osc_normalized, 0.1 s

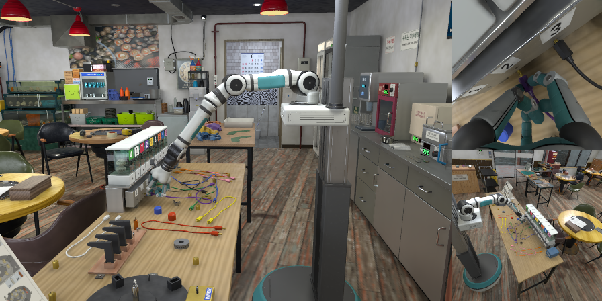R 795 207 869, 54 0 -84, -84 -1 -54, 39, tips 0 28 99, 14 -2 144, 16 22 108, -16 22 109, -13 -2 143. Base. Camera 262 1768 1418, 10 -97 -21, -99 -10 -1

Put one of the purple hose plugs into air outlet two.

[0.011, -0.001, 0.001, 0.000, 0.000, 0.000, 0.51, 0.000, 0.000, 0.000, 0.000, 0.000, 0.000, 0.000, 0.000, 0.000, 0.000, 0.000, 0.000, 0.000, 0.000, 0.000, 0.000, 0.000, 0.000]
